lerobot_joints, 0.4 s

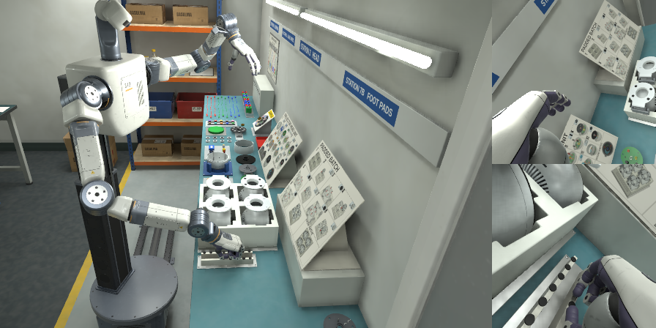R joints 30 36 -47 70 58 -34 -15, 604 -252 32, 5 3 -100, 87 49 6, 5, tips 17 33 107, 18 61 108, 7 44 74, -9 40 66, -21 40 59. L joints 80 72 -38 110 92 -95 15, 470 343 572, 0 0 -100, -93 38 0, 96, tips 15 21 118, 21 -114 119, 4 -115 121, -13 -115 117, -28 -113 96. Torso joints 861. Base. Camera 858 -1173 929, -20 86 -47, 97 24 4
{"right_j1.pos": 29.6, "right_j2.pos": 36.5, "right_j3.pos": -46.6, "right_j4.pos": 69.6, "right_j5.pos": 57.8, "right_j6.pos": -34.4, "right_j7.pos": -14.6, "right_grip.pos": 5, "right_thumb_x.pos": 17.3, "right_thumb_y.pos": 32.5, "right_thumb_z.pos": 106.6, "right_index_x.pos": 17.9, "right_index_y.pos": 61.2, "right_index_z.pos": 108.1, "right_middle_x.pos": 6.7, "right_middle_y.pos": 43.5, "right_middle_z.pos": 73.9, "right_ring_x.pos": -9.5, "right_ring_y.pos": 39.8, "right_ring_z.pos": 66.2, "right_little_x.pos": -21.5, "right_little_y.pos": 39.6, "right_little_z.pos": 59.2, "left_j1.pos": 79.9, "left_j2.pos": 71.9, "left_j3.pos": -38.2, "left_j4.pos": 110.5, "left_j5.pos": 92.1, "left_j6.pos": -94.9, "left_j7.pos": 15.5, "left_grip.pos": 100, "left_thumb_x.pos": 15.0, "left_thumb_y.pos": 20.8, "left_thumb_z.pos": 117.9, "left_index_x.pos": 21.2, "left_index_y.pos": -114.5, "left_index_z.pos": 118.7, "left_middle_x.pos": 4.2, "left_middle_y.pos": -115.1, "left_middle_z.pos": 120.7, "left_ring_x.pos": -12.7, "left_ring_y.pos": -115.3, "left_ring_z.pos": 116.6, "left_little_x.pos": -28.0, "left_little_y.pos": -112.8, "left_little_z.pos": 96.2, "t1.pos": 860.9, "forward.pos": 0.0, "left.pos": 0.0, "turn_left.pos": 0.0}

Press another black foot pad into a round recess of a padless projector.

{"right_j1.pos": 29.4, "right_j2.pos": 35.8, "right_j3.pos": -46.8, "right_j4.pos": 68.2, "right_j5.pos": 57.9, "right_j6.pos": -33.0, "right_j7.pos": -15.6, "right_grip.pos": 5, "right_thumb_x.pos": 17.3, "right_thumb_y.pos": 32.6, "right_thumb_z.pos": 106.6, "right_index_x.pos": 17.5, "right_index_y.pos": 61.2, "right_index_z.pos": 108.1, "right_middle_x.pos": 6.6, "right_middle_y.pos": 43.6, "right_middle_z.pos": 74.1, "right_ring_x.pos": -9.5, "right_ring_y.pos": 39.8, "right_ring_z.pos": 66.2, "right_little_x.pos": -21.2, "right_little_y.pos": 39.7, "right_little_z.pos": 58.6, "left_j1.pos": 79.9, "left_j2.pos": 71.8, "left_j3.pos": -38.2, "left_j4.pos": 110.4, "left_j5.pos": 92.0, "left_j6.pos": -94.9, "left_j7.pos": 15.5, "left_grip.pos": 100, "left_thumb_x.pos": 15.1, "left_thumb_y.pos": 20.9, "left_thumb_z.pos": 117.9, "left_index_x.pos": 21.3, "left_index_y.pos": -115.2, "left_index_z.pos": 118.1, "left_middle_x.pos": 4.3, "left_middle_y.pos": -116.0, "left_middle_z.pos": 119.9, "left_ring_x.pos": -12.6, "left_ring_y.pos": -114.6, "left_ring_z.pos": 117.0, "left_little_x.pos": -28.0, "left_little_y.pos": -112.8, "left_little_z.pos": 96.3, "t1.pos": 860.9, "forward.pos": 0.0, "left.pos": -0.1, "turn_left.pos": 0.0}
